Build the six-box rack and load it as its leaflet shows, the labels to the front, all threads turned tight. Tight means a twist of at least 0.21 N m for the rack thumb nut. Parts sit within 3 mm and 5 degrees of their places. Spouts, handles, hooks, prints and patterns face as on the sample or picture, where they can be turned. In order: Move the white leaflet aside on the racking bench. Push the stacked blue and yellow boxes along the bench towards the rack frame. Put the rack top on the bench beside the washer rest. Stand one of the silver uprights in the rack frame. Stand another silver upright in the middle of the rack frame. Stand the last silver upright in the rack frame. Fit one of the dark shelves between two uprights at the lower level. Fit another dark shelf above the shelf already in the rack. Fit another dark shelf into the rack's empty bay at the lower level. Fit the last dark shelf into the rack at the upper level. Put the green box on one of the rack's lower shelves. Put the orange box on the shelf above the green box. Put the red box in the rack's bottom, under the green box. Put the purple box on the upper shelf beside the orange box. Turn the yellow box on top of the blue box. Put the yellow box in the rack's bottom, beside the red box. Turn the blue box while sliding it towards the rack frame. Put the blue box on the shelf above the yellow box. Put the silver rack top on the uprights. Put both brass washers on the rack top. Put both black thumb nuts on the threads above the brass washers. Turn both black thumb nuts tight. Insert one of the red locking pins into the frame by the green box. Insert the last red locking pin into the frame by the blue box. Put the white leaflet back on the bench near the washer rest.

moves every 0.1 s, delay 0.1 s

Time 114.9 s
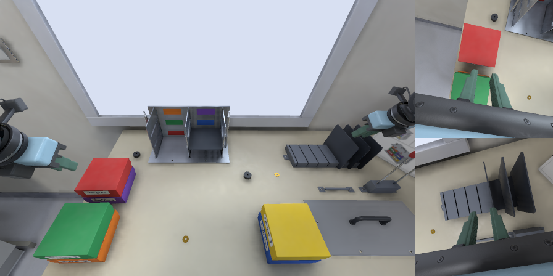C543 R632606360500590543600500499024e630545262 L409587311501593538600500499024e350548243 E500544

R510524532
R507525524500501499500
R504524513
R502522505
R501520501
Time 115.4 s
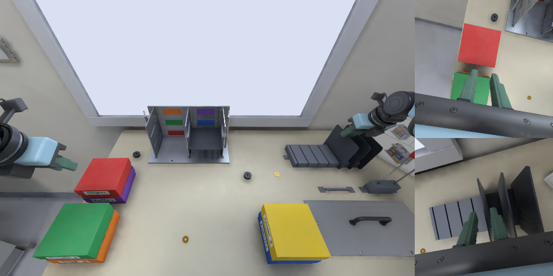C544 R636619371501591542600500498024e621552274 L409587311501593538600500499024e350548242 E500544

R501512500
hold
hold
R500499500500500500476
hold
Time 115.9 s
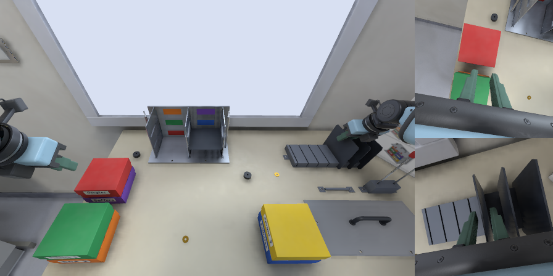C544 R636623371501590543600500498024e621554275 L409587311501593538600500499024e350548242 E500544

hold
hold
hold
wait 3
R500491500
R500481500e502488498
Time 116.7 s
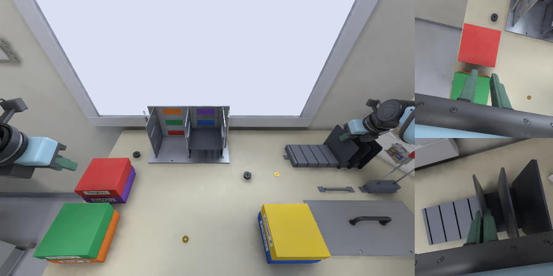C544 R636622371501591542600500498003e621553274 L408587311501593538600500499024e350548242 E500544

R499474500
R498474498501499500500
R490481492504496497500
R482487487507493493500
R474491481510490490500
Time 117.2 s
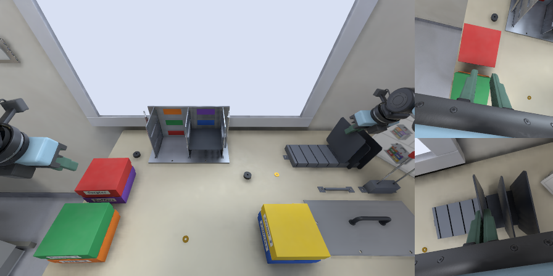C544 R633611369503589546600496502003e627547267 L408587311501593538600500499024e350548242 E500544

R470491478511489489500
R467491477512488488500
R466491478512487488500
R468493479512486488500
R471494481513486487500
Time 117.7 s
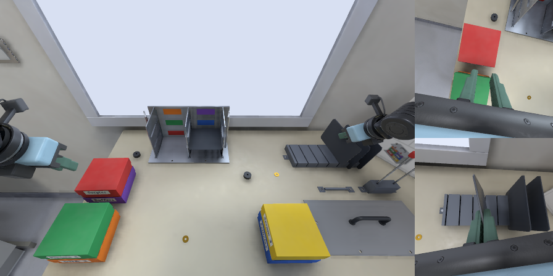C544 R616606358509575565594472520003e635547250 L409587311501593538600500499024e350548242 E500544

R475495484513487487500
R477496487513487487500
R480499489513487487500
R483501490513487487500
R485502492513487487500
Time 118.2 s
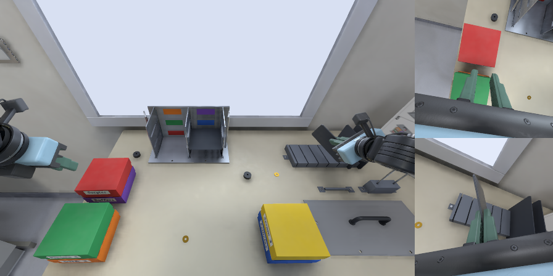C544 R603605350507555583577444531003e638551242 L409587311501593538600500499024e350548242 E500544

R487503493514487487500
R489504494513487487500
R490504495513487487500
R491503496511489489500
R493503496508492492500
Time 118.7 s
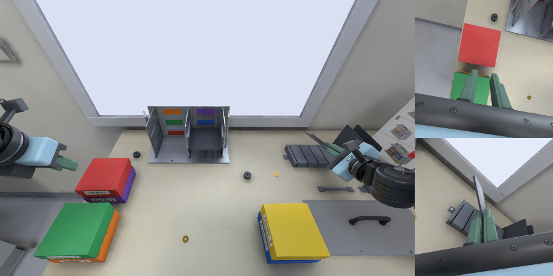C544 R597607347496534594553421531003e638554238 L408587311501593538600500499024e350548242 E500544

R496501498505495495500
hold
hold
R500499500
hold
B500501500
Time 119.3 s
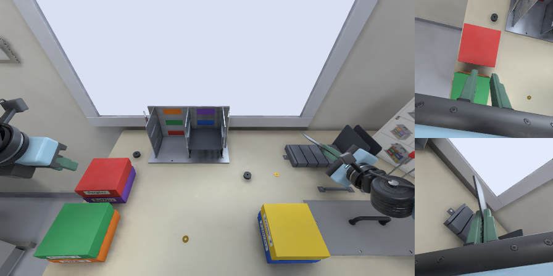C544 R595608346492529595547417529003e638555238 L408587311501593538600500499024e350548242 E500544

B498504500
B495510500
B492517500
B490523500
B488527500
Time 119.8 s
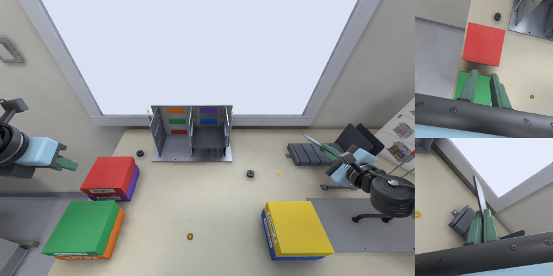C544 R595608346492529595547417529003e638555238 L408587311500593538600500499024e350548242 E500544

B486531500
B484533500
B484534500
B484535499
B485534499
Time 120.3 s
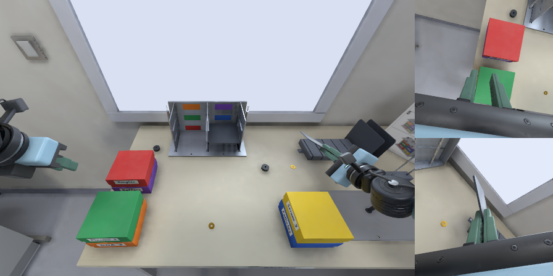C543 R595608346492529595547416529003e638555238 L408587311501593538600500499024e350548243 E500544

B486532500
B487528500
B489523500
B492518500
B495512500
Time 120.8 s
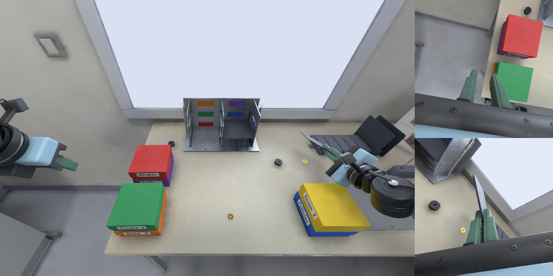C543 R595608346492529595547416529003e639555239 L409587312501593538600500499024e350548243 E500544

B497506500
B499503500
B500506500
B501513500
B501520500
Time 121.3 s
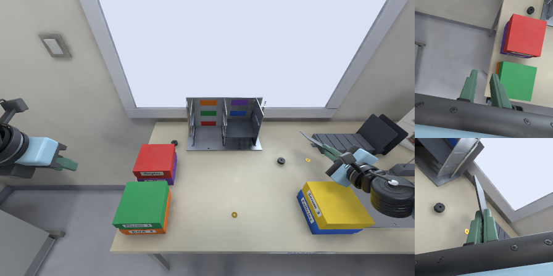C543 R595608346492529595547417529003e637555238 L408587311500593538600500499024e349548242 E500544

B501526500
B501530500
B501532501
B501534501
B501535500
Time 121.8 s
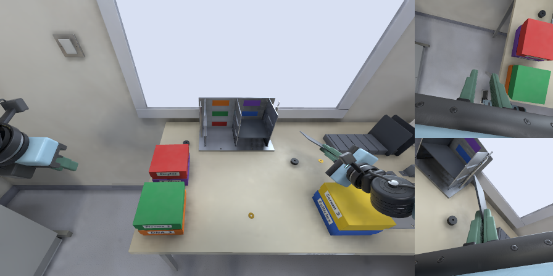C544 R595608346492529595547417529003e638555238 L408587311501593538600500499024e350548242 E500544

B501534500
B501532500
B501530500
B501526500
B501520501
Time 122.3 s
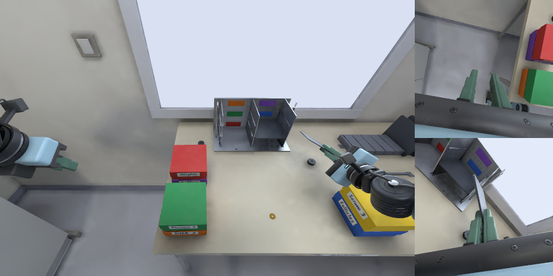C544 R595608346492529595547416529003e639555238 L409587311501593538600500499024e350548242 E500544

B501514500
B500508500
hold
hold
hold
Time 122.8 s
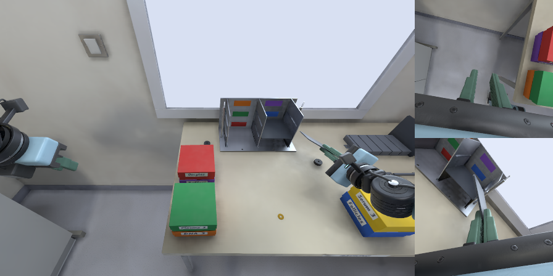C544 R595608346492529595547416529003e638555238 L408587311501593538600500499024e350548242 E500544

hold
hold
hold
hold
R492503501503497497500
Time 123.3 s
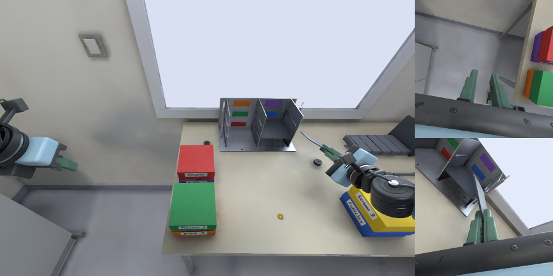C544 R595608346492529595547417529003e638555238 L409587311501593538600500499024e350548242 E500544

R482506503507493493500
R472510505511490490500
R467512505513488488500
R465512504513487487500
R468511503514487486500
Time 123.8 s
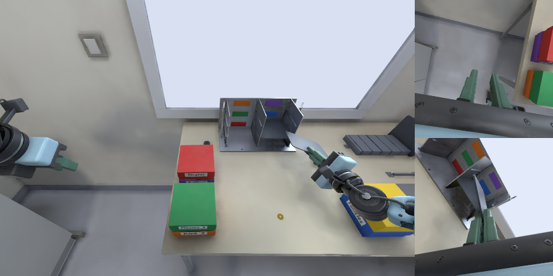C544 R581613348478514597525405519003e635561248 L408587311501593538600500499024e350548242 E500544

R474508502514486486500e491510518
R481505501513487487500
R489501500511490490500
R495501499508492492500
hold
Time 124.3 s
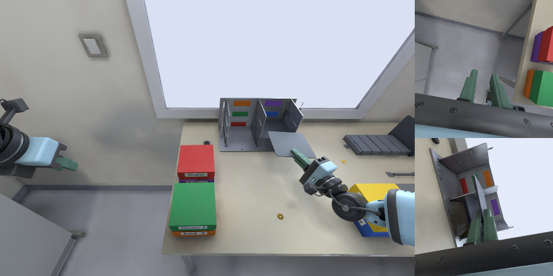C544 R572616349459500591501400501003e632565254 L408587311501593538600500499024e350548242 E500544

hold
hold
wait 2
R501499500
hold
hold
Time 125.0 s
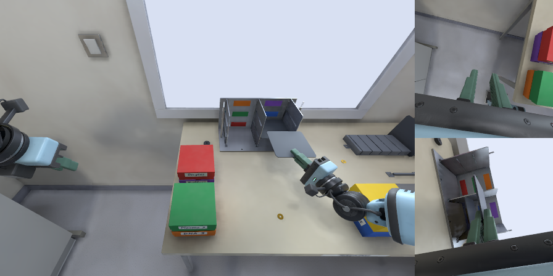C544 R572616349458500591500400500003e632565254 L409587311501593538600500499024e350548242 E500544

R500499500
hold
R499499501
R498500509
R497500518501501499500
R498500522
R499500523
R500500525
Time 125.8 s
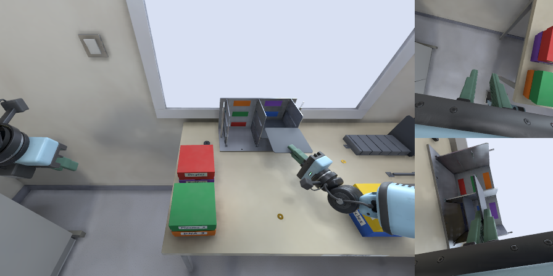C544 R571616356459500591499400500003e629567260 L408587311501593538600500499024e350548242 E500544

R500500529e488501520
R498500536e483501525
R499500541
R498500543
R498502540500499500500
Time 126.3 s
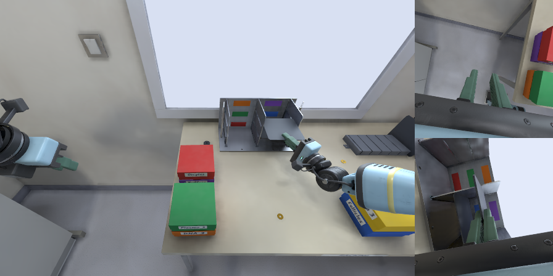C544 R572616375460500592499400500003e619569273 L408587312501593538600500499024e350548242 E500544

R498501532
R498500524
R497500518
R497500513
R497501507
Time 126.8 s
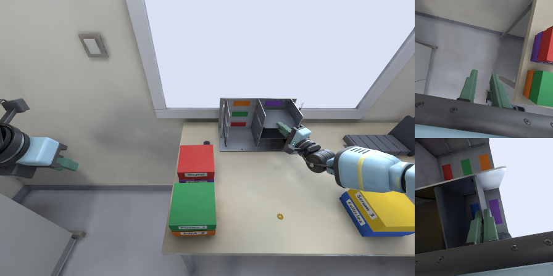C544 R572617390460500592499400500003e611571281 L408587312501593538600500499024e350548243 E500544

hold
R497500500
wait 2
R497500501
R497500502
hold
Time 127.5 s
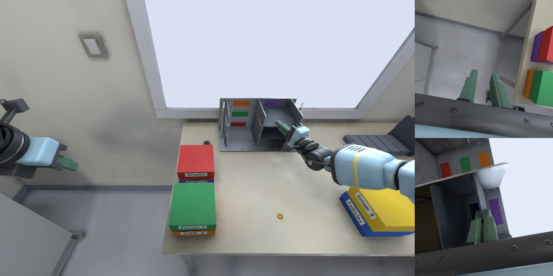C543 R572617392460500592499400500003e610572281 L408587312501593538600500499024e350548243 E500544

hold
hold
R498500498
R499501495501500500500
R500501495
R500501497500499500517
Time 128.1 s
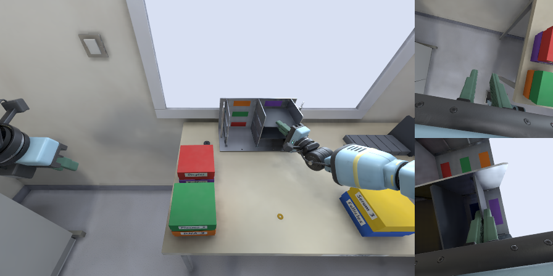C544 R572618390460500592499400499003e611572280 L408587312501593538600500499024e350548242 E500544

hold
hold
hold
R500501498
R499500492
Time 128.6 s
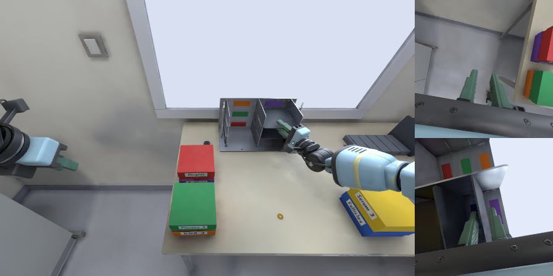C544 R572618390459500591499400500020e611572280 L408587312501593538600500499024e350548242 E500544

R500499483499500500504e513494491
R506499472497502503500e522491482
R513498466494506506500e528491473
R522495474490511510500e526490473
R528493486486514514500e520488478
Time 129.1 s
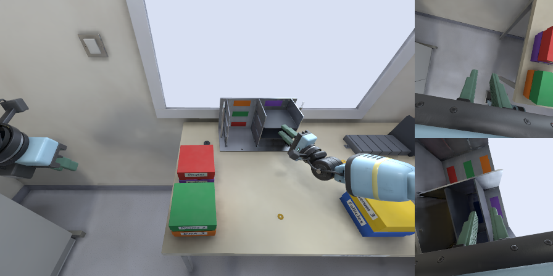C544 R575617377465504594506400506024e622567269 L409587311501593538600500499024e350548242 E500544

R530494493484515516500e515485483
R530494493484516517500
R530495492484517517500
R530495491483517516500
R530495492483516516500
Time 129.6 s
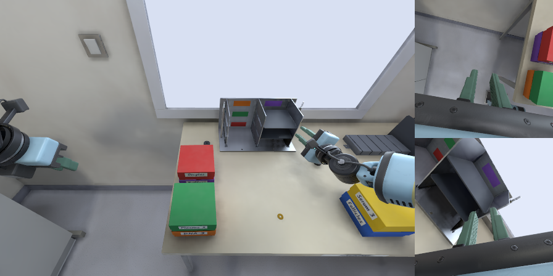C544 R591613372490525596540412527024e629558261 L408587312501593538600500499024e350548242 E500544

R530495491483516517500e507475491
R530496490483517517500e505474493
R529495490483517516500e503475495
R528496490483516516500e502476495
R527495490484516516500
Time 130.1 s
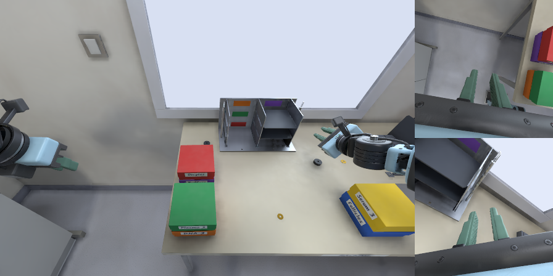C544 R607610367506552585573440532024e632545257 L409587312501593538600500499024e350548242 E500544

R526495490484516516500
R525496489484516515500e501490496
R524495489484516515500e503502494
R524496488484516516500e503507495
R524494488484515517500
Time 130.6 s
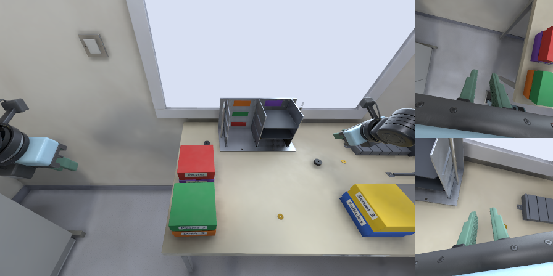C544 R622607361509576564594472520024e633542254 L409587311501593538600500499024e350548242 E500544

R523494488484515517500
R518493491487513514500
R513495493490510510500
R508497496494506506500
hold
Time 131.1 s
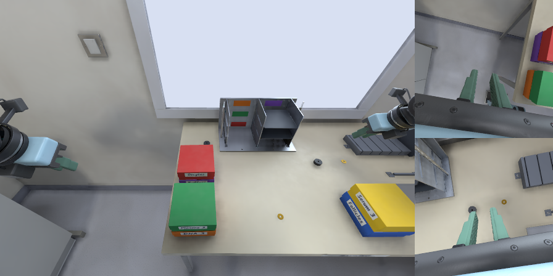C544 R632604356501590544600499500024e632541257 L409587311501593538600500499024e350548242 E500544

hold
hold
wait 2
R499501500
hold
R500501500
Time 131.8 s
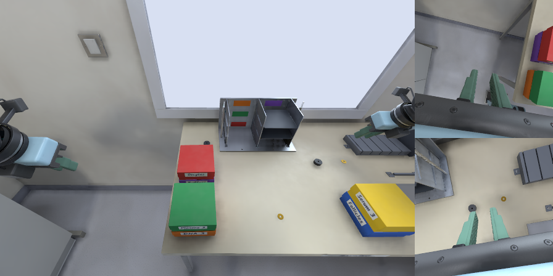C544 R632604356500590543600500499024e632541257 L408587311501593538600500499024e350548242 E500544

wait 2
B500499500
B500496500
B500491500
B500485500
B499479500
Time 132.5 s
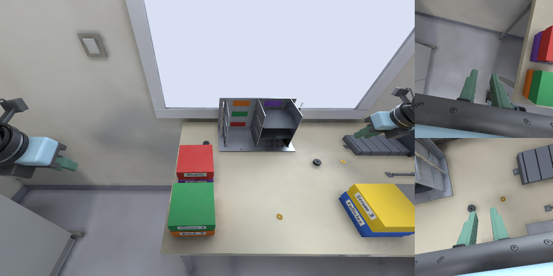C544 R632604356500590543600500499024e634541257 L409587311501593538600500499024e352548242 E500544

B499474500
B499470500
B500467500
B500466500
B499465500
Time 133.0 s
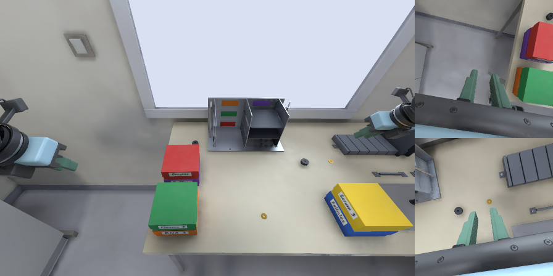C543 R632604356500590543600500499024e634541257 L409587311501593538600500499024e352548242 E500544

B499465501
B499466501
B499468500
B499471500
B500475500
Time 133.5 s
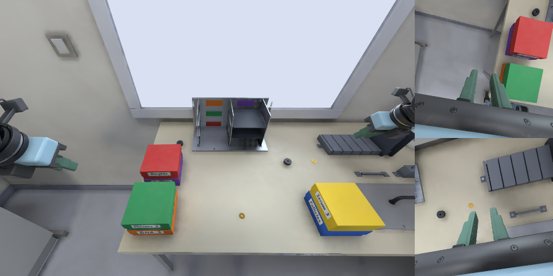C544 R632604356500590543600500499024e633541257 L408587311501593538600500499024e351548242 E500544

B500480500
B500485500
B500490500
hold
B501497500
